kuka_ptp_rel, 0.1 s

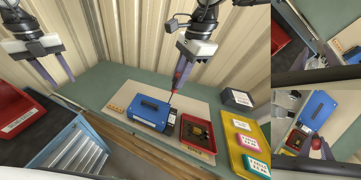R joints 133 24 -119 91 -51 83 135, 455 -119 258, 0 0 -100, 99 16 0, 29. L joints 119 67 -94 106 -73 108 83, 399 350 256, 0 0 -100, 68 -74 0, 53. Torso joints 376. Base. Head 8 45. Camera 150 11 497, 70 10 -71, 14 -99 0

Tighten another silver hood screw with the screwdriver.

R: PTP_REL {A1 1.35, A2 -0.93, A3 -2.11, A4 -0.14, A5 1.74, A6 -1.15, A7 11.42}
R: GRIP(0.0)
